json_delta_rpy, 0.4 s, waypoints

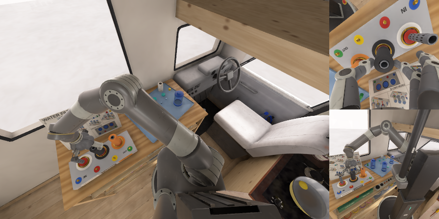R 214 608 158, -2 3 -100, 4 100 3, 49, tips 0 -37 176, 30 94 176, 0 34 178, -30 94 176. Base. Camera 10 154 897, 55 -3 -84, -5 -100 0

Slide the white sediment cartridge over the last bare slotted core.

{"arm": {"position": {"x": 20.7, "y": -14.6, "z": 65.8}, "grip": 0.49, "thumb": {"thumb_x": 0.0, "thumb_y": -13.7, "thumb_z": 0.0}, "index": {"index_x": 0.0, "index_y": 21.6, "index_z": -12.6}, "middle": {"middle_x": 0.0, "middle_y": 13.6, "middle_z": 0.0}, "ring": {"ring_x": 0.0, "ring_y": 19.0, "ring_z": -10.0}}, "base": {"forward": 0.1, "left": 0.0, "turn_left": 0.0}}
